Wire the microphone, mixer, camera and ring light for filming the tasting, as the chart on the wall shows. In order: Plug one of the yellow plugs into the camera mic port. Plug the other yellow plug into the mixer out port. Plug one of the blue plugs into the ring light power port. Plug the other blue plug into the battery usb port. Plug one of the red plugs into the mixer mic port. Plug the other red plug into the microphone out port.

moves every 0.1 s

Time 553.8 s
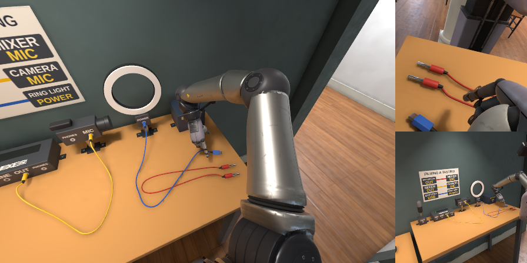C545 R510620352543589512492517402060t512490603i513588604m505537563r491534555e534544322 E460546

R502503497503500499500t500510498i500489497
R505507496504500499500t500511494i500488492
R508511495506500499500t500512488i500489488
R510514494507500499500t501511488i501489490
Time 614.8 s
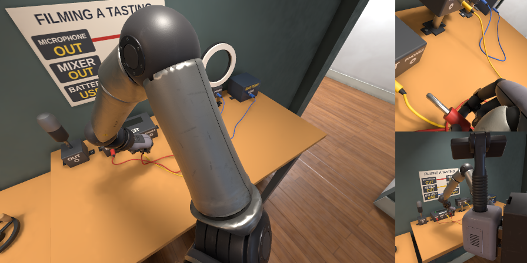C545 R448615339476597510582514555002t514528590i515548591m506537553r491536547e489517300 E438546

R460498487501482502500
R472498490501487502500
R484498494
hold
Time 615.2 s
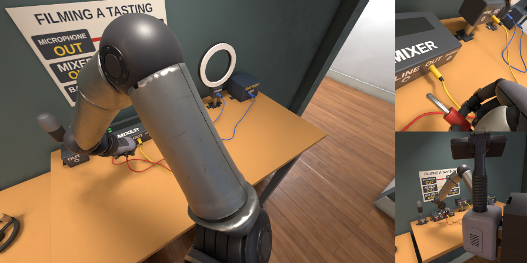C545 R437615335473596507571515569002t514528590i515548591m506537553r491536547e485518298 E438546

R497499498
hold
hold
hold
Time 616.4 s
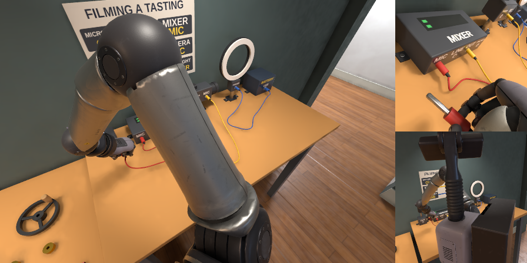C545 R436615335472596507570515569002t514528590i515548591m506537553r491536547e487518300 E438546

B525545500
B520536500
Ri504482486m500501499r500501500 B514525500
B507513500
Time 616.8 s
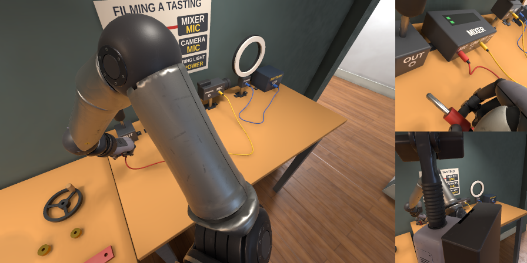C545 R437615335473596507570515569003t514528590i516548591m506537553r491536547e486519299 E438546

hold
hold
hold
hold
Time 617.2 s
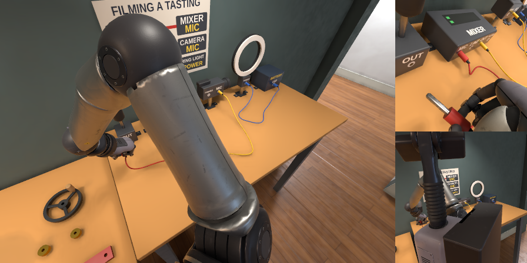C545 R436615335472596507570515569003t514528590i516548591m506538552r491536547e484519298 E438546

hold
hold
hold
R502510507498505500500
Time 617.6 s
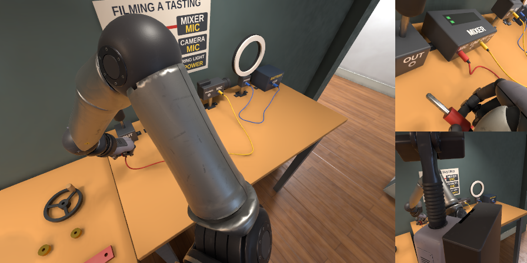C545 R436615335472596507570515569003t514528590i516548591m506538552r491536547e484519298 E438546

R503521516495510499500
R505535527492516498500
R506543534490519498500
R502538536491517499500
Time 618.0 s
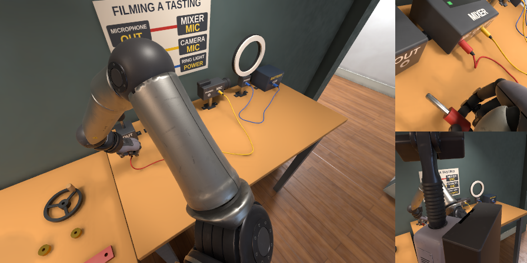C545 R438626344475597503582520554003t514528590i516548591m506538552r491536547e481526306 E438546

R497527534494513499500
R493514527
R492506519
R494501511
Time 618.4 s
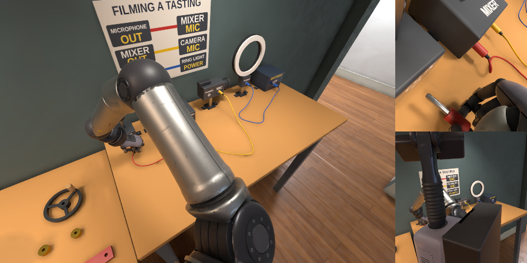C545 R436631352476597501586521547003t514528590i516548591m506538552r491536547e478536313 E438546

hold
hold
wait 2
R499499501
R497498504
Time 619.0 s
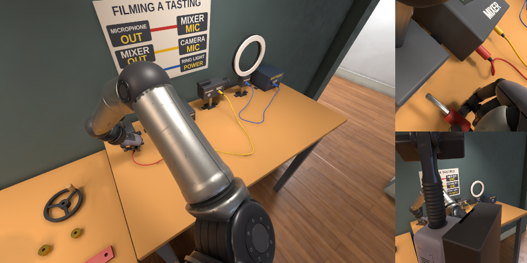C545 R435631354476597501586521547003t514528590i516548591m506538552r491536547e477537314 E438546

R496499506
R496499507
R496499506
R496498506501500501500
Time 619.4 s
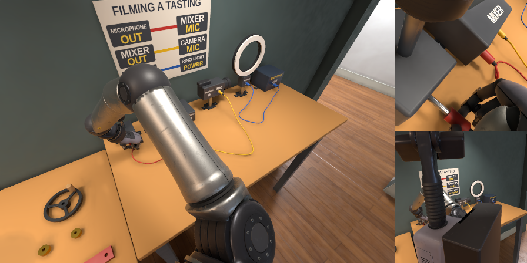C545 R434631356476597501586521546003t514528590i516548591m506538552r491536547e477539315 E438546

R497499504
R498499502
hold
R500499499500500500500
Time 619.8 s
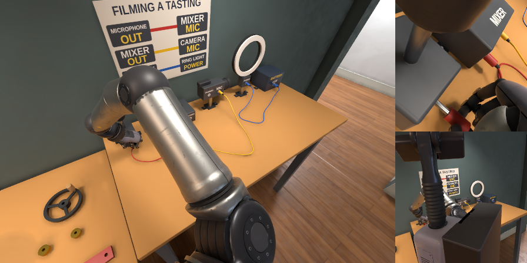C545 R433631357475597502586521547003t514528590i516548591m506538552r491536547e477540315 E438546

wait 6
R498499502
R495499505
R493499508
R492498510501500499500
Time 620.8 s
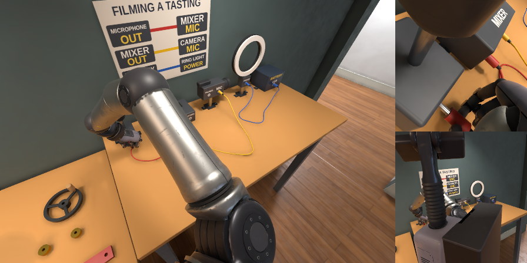C545 R432631359475597501586521546003t514528589i516548591m506538552r491536547e476541316 E438546

R493499510504500493500
R494499507508500487500
R494499506512500483500
R493499506513500482500
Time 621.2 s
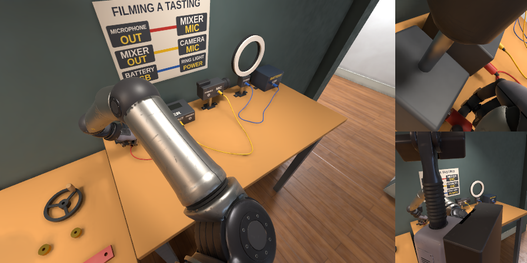C545 R431631361486599508588508547002t513528589i516548591m506538552r491536547e470545314 E438546

R493499507509499486500
R493499507505499492500
R494499506
R495499506
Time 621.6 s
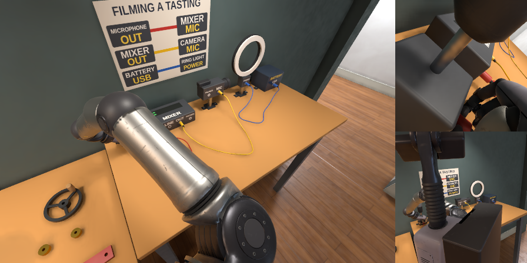C545 R430631363498599516588494547002t513528589i516548591m506538552r491536547e465550311 E438546

hold
hold
hold
hold
R498499501e497499496
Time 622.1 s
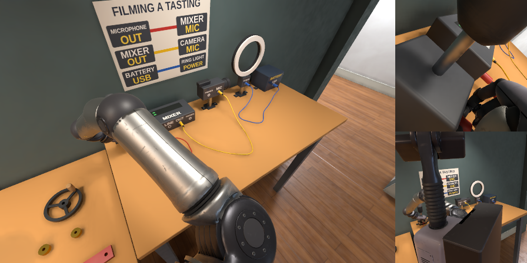C545 R430631363499599516588494548002t513528589i516548591m506538552r491536547e464551311 E438546

R499499498e498497497
R501499496e499494496
R502499495
R502499495
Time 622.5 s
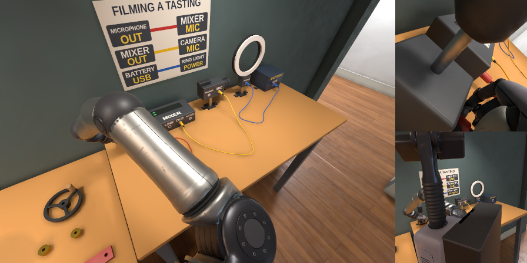C545 R431631362498599516588494548003t514528589i516548591m506538552r491536547e464549309 E438546

hold
R501499496
hold
hold
R501499498t502510496i502490494
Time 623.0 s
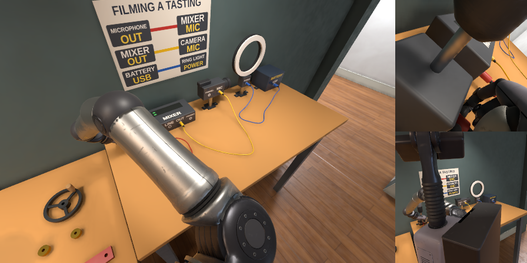C545 R431631362498599516588494548003t515528590i516548591m506538552r491536547e465548309 E438546

R500499499t499500500i500499500
R500499500t500498500i499501500
R500498500t499497500i497502499
R503491494t500497500i499503499
